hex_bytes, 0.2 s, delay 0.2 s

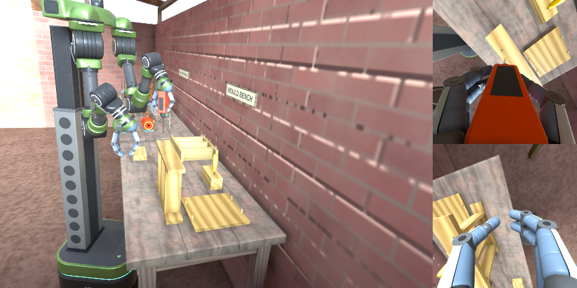R -326 404 1022, 6 99 -11, -99 4 -15, 16, tips 0 -17 146, 12 16 147, -12 16 147. L -241 284 1348, 1 100 0, 91 -1 -41, 35, tips 0 26 144, 12 -26 146, -12 -26 146. Base. Camera 745, 3 31 95, 100 -8 0

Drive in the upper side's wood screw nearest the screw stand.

8067FF804800800800DFA8008008008008008008008008008027FF811800800800D5D800800800800800800800800800800800800
